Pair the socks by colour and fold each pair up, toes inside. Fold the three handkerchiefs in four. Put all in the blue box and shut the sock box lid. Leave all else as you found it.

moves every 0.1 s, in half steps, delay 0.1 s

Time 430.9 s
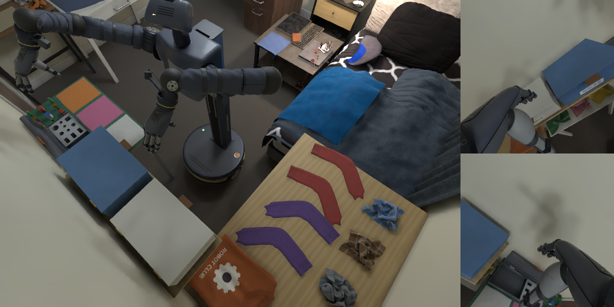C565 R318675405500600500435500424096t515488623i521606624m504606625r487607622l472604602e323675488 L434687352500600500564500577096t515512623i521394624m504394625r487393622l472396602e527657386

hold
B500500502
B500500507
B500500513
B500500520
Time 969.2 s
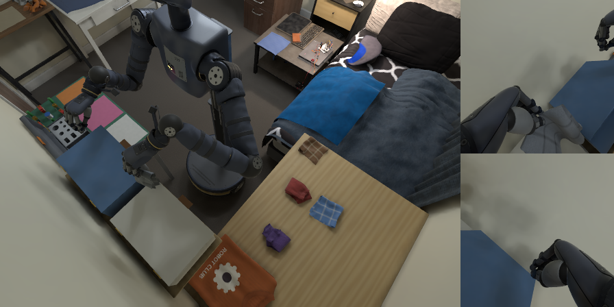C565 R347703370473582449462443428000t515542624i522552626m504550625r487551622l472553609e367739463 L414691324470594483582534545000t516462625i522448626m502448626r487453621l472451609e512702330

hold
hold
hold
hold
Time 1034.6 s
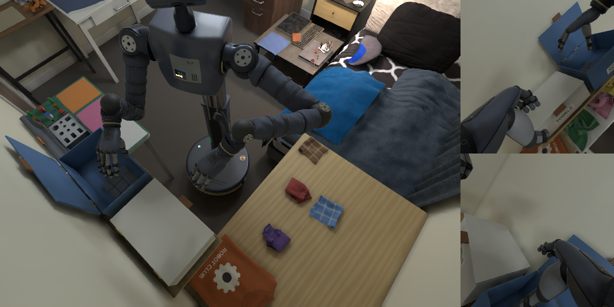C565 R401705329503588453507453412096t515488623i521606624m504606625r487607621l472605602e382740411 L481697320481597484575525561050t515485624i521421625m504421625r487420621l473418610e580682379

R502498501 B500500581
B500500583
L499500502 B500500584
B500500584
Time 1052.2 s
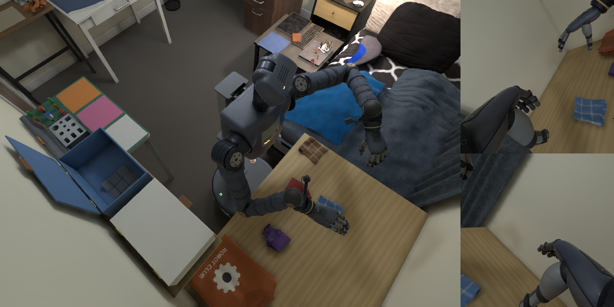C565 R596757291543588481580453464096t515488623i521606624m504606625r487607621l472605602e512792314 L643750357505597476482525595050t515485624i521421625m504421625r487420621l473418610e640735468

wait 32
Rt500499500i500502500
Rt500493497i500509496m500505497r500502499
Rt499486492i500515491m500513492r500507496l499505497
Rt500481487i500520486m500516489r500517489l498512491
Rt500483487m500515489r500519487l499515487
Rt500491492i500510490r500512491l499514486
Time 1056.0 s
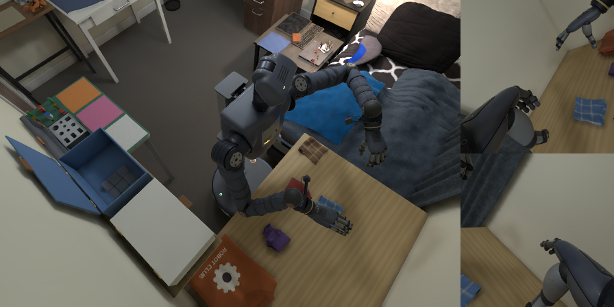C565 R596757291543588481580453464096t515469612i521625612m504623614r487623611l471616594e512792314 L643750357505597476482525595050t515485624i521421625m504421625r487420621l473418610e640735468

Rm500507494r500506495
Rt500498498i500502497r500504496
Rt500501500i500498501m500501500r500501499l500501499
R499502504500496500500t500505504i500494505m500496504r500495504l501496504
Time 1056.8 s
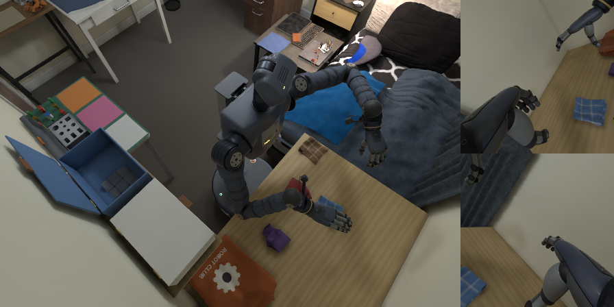C565 R595759294542589483584455469096t515469611i521623613m504623614r487624610l471618591e509792311 L643750357505597475482525595050t515485624i521421625m504421625r487420621l473418610e640735468

R491518526501482508500i500501500m500501500
R491520529501478508500t500505503i500497502m500498501
R492522530501476508500t500501500i500499500m500499500
R491526532501476508500t500504502i500497502m500498501
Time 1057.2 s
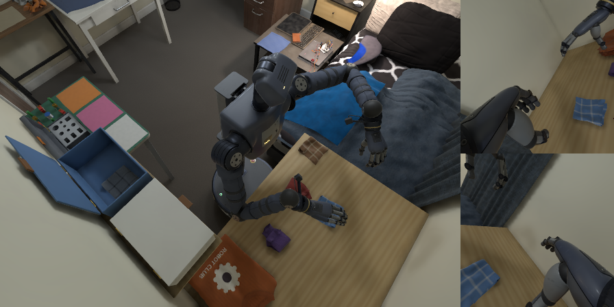C565 R593764301538592490591461484096t515474615i521620615m504621615r487622612l471618591e504792308 L643750357505597476482525595050t515485624i521421625m504421625r487420621l473418610e640735468

R488528535501476511500t500498499i500501499m500501500
R490530536501474511500m500501500
R491532538501474511500
R490536539501472511500i500501500
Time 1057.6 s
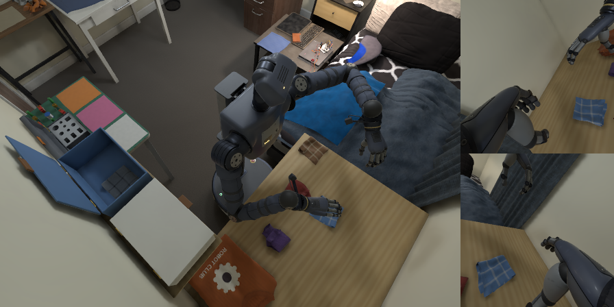C565 R590771310531595497595469502096t515472614i521621614m504622615r487622612l471618591e500792308 L643750357505597476482525595050t515485624i521421625m504421625r487420621l473418610e640735468

R492538540501472511500
R492540540501472511500
R493540542501472511500t500501500i500499501m500499501r500499501l500501499
R493540542501472511500t500503501i500498501m500499500r500497502l501497503e499504507
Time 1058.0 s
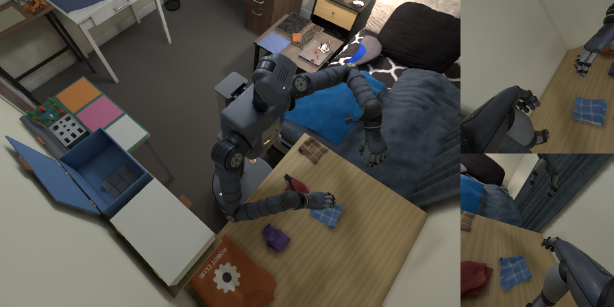C565 R588780319523597503595477523096t515472614i521621615m504622616r487622612l471619591e497792308 L643750357505597476482525595050t515485624i521421625m504421625r487420621l473418610e640735468

R493540542501472511500t500512505i500493503m500496501r500497502
R495542543500472513500t500504503i500497502m500498501
R495544543497472510500t500511505i500494503m500497502l500499501
R496544541496472507500t500496499i500501500m500499502
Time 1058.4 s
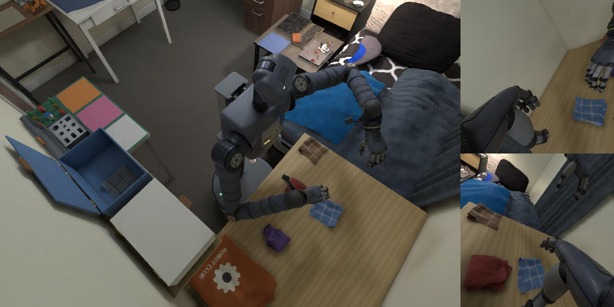C565 R587788327514599506590485541096t515480618i521617617m504619617r487619614l472615594e498793309 L643750357505597476482525595050t515485624i521421625m504421625r487420621l473418610e640735468

R495544540496474507500t500503501i500499500m500499500
R496544539493476508500t500493497i500503499m500501500
R499544538495476506500
R498544536495476506500m500500501
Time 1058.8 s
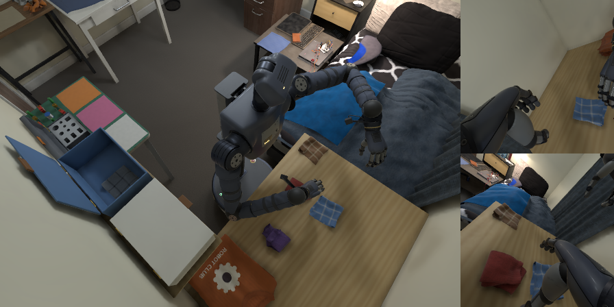C565 R586798336507600504581492558096t515479618i521617617m504618618r487619614l472615594e498793310 L643750357505597476482525595050t515485624i521421625m504421625r487420621l473418610e640735468

R498542533496478507500
R500538531498482506500
R499534528496484505500e508506515
R500530524497486503500
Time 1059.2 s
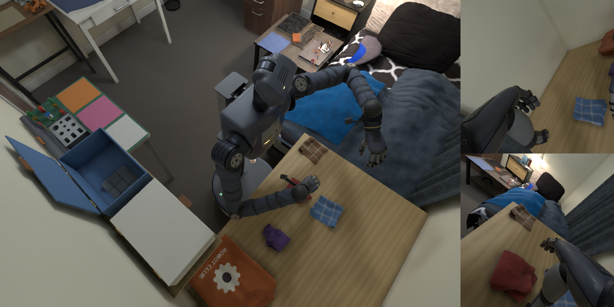C565 R585807343502600502571497571096t515476616i521618617m504618618r487619614l472615594e500794311 L643750357505597476482525595050t515485624i521421625m504421625r487420621l473418610e640735468

R500526521497486503500
R500518513
R499508504
R499500502500498500500
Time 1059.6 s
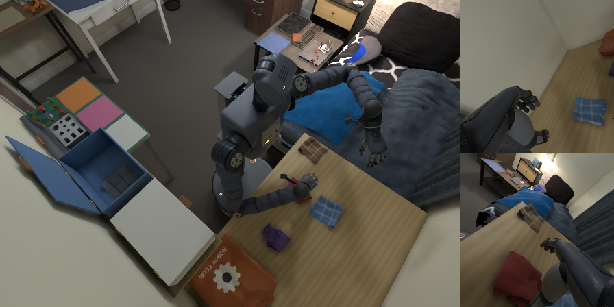C565 R585812347500600500565500576096t515476616i521618617m504618618r487619614l472615594e501795313 L643750357505597476482525595050t515485624i521421625m504421625r487420621l473418610e640735468

hold
R500500500
R500508500
R500518500
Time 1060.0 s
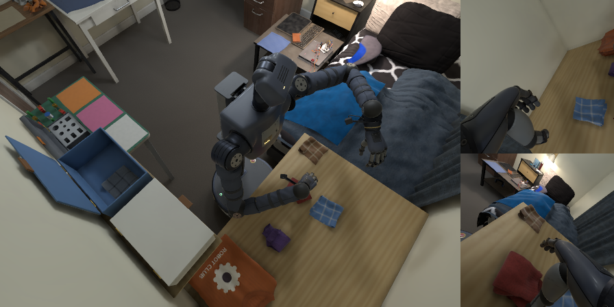C565 R585812347500600500564500577096t515476616i521618617m504618618r487619614l472615594e501794313 L643750357505597476482525595050t515485624i521421625m504421625r487420621l473418610e640735468

R500528500
R498538499
R500542500501500498500
R500544500
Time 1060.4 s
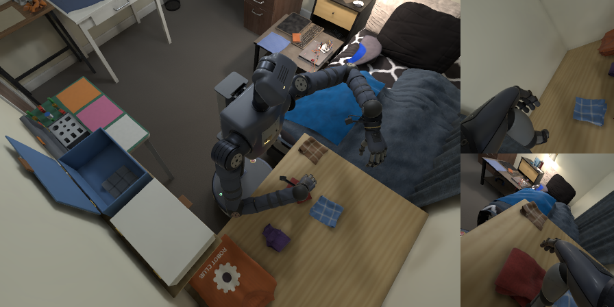C565 R585820347500600500564500576096t515476616i521618617m504618618r487619614l472615594e498795315 L643750357505597476482525595050t515485624i521421625m504421625r487420621l473418610e640735468

R500546500
R500544500501502498500
R500538500
R500530500i500499501m500499501r500499501
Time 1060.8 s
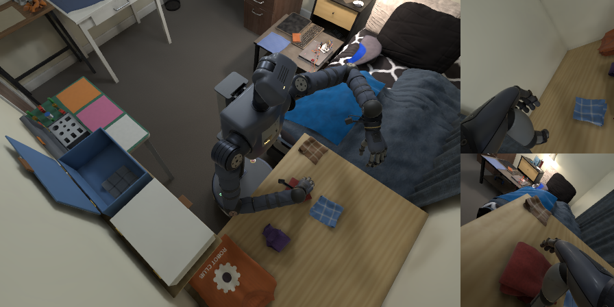C565 R585830347501600501565499576096t515476616i521618617m504618618r487619614l472615594e495797317 L643750357505597476482525595050t515485624i521421625m504421625r487420621l473418610e640735468

R500518500t500503502m500499500r500497502l500498502
Rt500505502i500497501m500498500r500494504l500495504
Rt500503501i500495503m500495503r500496503l500497503
R499498502t500504502i500495503m500496503r500496502l500496503
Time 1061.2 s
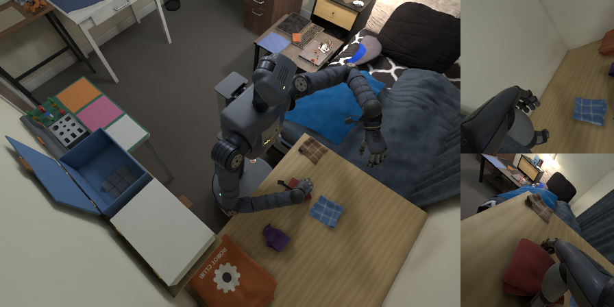C565 R585832347501600501565498576096t515478617i521615619m504616619r488614618l472612597e495797317 L643750357505597476482525595050t515485624i521421625m504421625r487420621l473418610e640735468

R500498500i500496503m500496503r500496502l500496503
R498498499t500504502i500495503m500494503r500496502l500496503
R498498499t500508504i500495503m500494503r500496503l500496503
R500498500t500502501i500495502m500494503r500496502l500496502
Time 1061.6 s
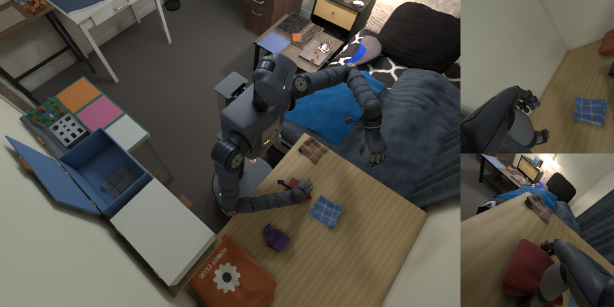C565 R585831347501600501565498576096t515482619i521610622m504613622r488610620l472608600e495797317 L643750357505597476482525595050t515485624i521421625m504421625r487420621l473418610e640735468

R500498500t500503502i500496502m500494503r500496501l500497502
Rt500503502i500496501m500493502r500496501l500497502
Rt500504502m500493501l500498501
Rt501506502r500498500
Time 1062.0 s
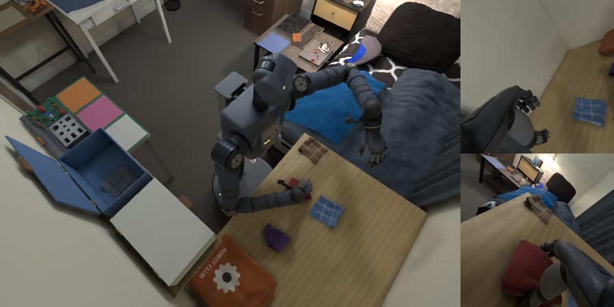C565 R585830347501600501565498576096t515485622i521604625m504609624r488605622l472603603e495797317 L643750357505597476482525595050t515485624i521421625m504421625r487420621l473418610e640735468

Rt501508503i500499501r500496500l500498501
Rt500512504i500496502m500496502r500496500
Rt500516504i500494502m500495502
R500502500t500515503i500493502m500493501r500497500l499500500
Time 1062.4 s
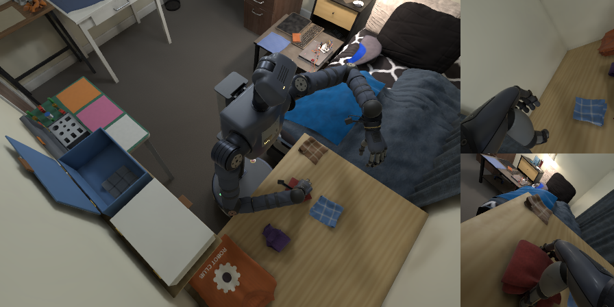C565 R585830347501600501565498576096t515492624i521601626m504606625r488601622l473599605e495797317 L642750357505597476482525595050t515485624i521421625m504421625r487420621l473418610e640735468

Rt501512502
Ri500497500m500495500r500498500
Rt501509501m500497500r500498500l500501500
Rt501510501i500497500m500497500r500497500l500499500
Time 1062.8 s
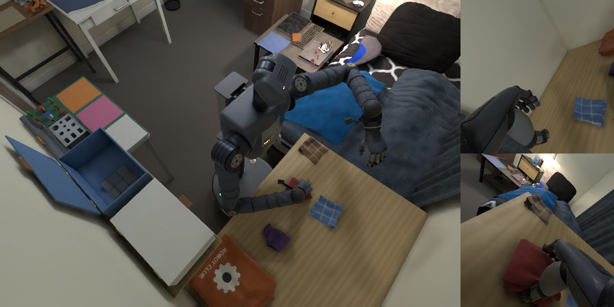C565 R585830347501600500565499576083t515499626i521595627m504600625r488598622l472597606e495796316 L642750357505597476482525595050t515485624i521421625m504421625r487420621l473418610e640735468

Ri500497500m500497500
Rt500510501m500497500r500498500
Rt500510501i500497500m500497500r500498500l500499501
hold
Rt501510500m500498500
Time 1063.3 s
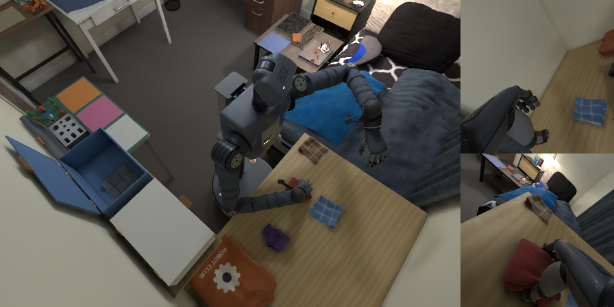C565 R585830347501600500565499576079t515501626i521593627m504596625r488595622l472596606e495796316 L642750357505597476482525595050t515485624i521421625m504421625r487420621l473418610e640735468

Rt501510500i500498500r500499500
Rt501511500i500497500r500498500l500499500
Rt501511500i500497500m500498500r500498500l500498501
Ri500496500m500497500r500498500
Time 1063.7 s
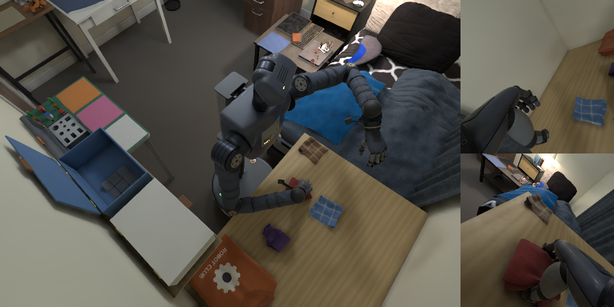C565 R585830347501600500565500576074t515504626i521591627m504594625r488593622l472594607e495796316 L642750357505597476482525595050t515485624i521421625m504421625r487420621l473418610e640735468

Rt501511500r500498500l500498501
Ri500496500m500497500r500497500l500498501
Rt501511500i500496500m500497500r499497500l500497501
Rr499497500
Rt500511499i500496499m500498500r500497500l500498500
Rt500511499i500496499m500498500l500498500
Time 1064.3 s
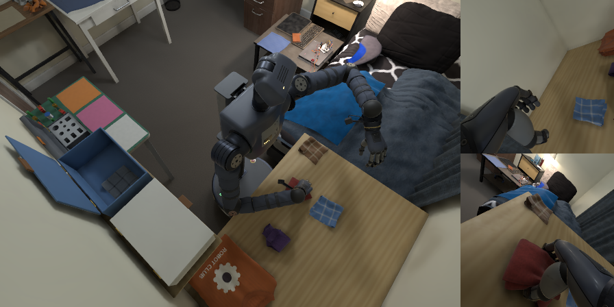C565 R585830347501600500565500576066t515507625i520587626m504590625r487589622l472590609e495796316 L642750357505597476482525595050t515485624i521421625m504421625r487420621l473418610e640735468

Rt501512499i500496500m500497500r500497500l500497500
Rt501511499i500495500m500494500r500494500l500494500
Rt501508500i500496500r500493500
Rt500504500m500495500r500493500l500495500
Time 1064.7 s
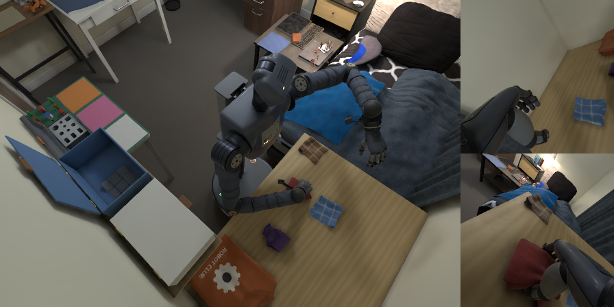C565 R585830347501600500565499576056t515513625i520583626m504586625r487584622l472585609e495796316 L642750357505597476482525595050t515485624i521421625m504421625r487420621l473418610e640735468

Ri501497500r500495500l500495500
Rt500503500m500498500r500496500
Rt500502500m500498500r500497500l500497500
hold
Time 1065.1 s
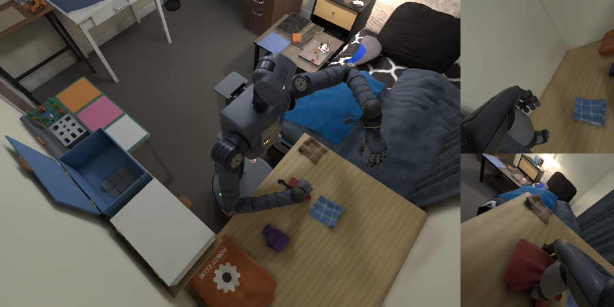C565 R585830347501600500565499576051t515514625i521579626m504580625r488576622l472577609e495796316 L642750357505597475482525595050t515485624i521421625m504421625r487420621l473418610e640735468

Rr500498500
R500504500t500501500i500501500m500501500r500501500l500502501
R500502500t500499500i500502500m500502500r500505500l501504500
Rt500497500i500504500m500503500r500508500l501505500
Rr500507500l500506500
Rt500496500
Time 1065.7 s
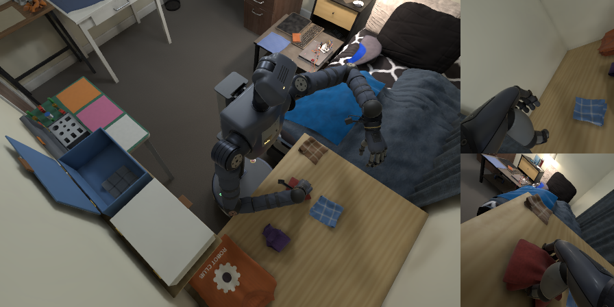C565 R585830347501600501565499576054t515513625i521582626m504582625r488582622l473582609e495797316 L643750357505597476482525595050t515485624i521421625m504421625r487420621l473418610e640735468

Rt500500499i500497500m500498500r500498500l500499500
Rt500506500i500498500m500499500r500494500l500494500 L500500500
Rt501512499i500496499m500497499
Rt501517498i499494499m500497499
